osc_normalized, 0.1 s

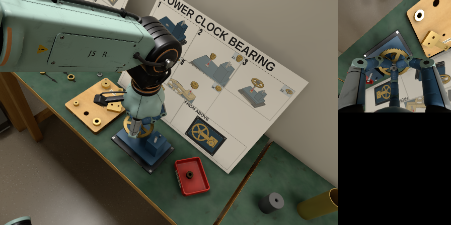R 529 96 76, 0 0 -100, 64 77 0, 10, tips 0 -15 132, 11 6 132, -11 6 132. Base. Camera 361 -188 612, 39 44 -81, 88 -43 19

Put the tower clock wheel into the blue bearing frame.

[0.000, 0.000, -0.011, 0.000, 0.000, 0.000, 1.00, 0.000, 0.000, 0.000, 0.000, 0.000, 0.000, 0.000, 0.000, 0.000, 0.000, 0.000, 0.000]
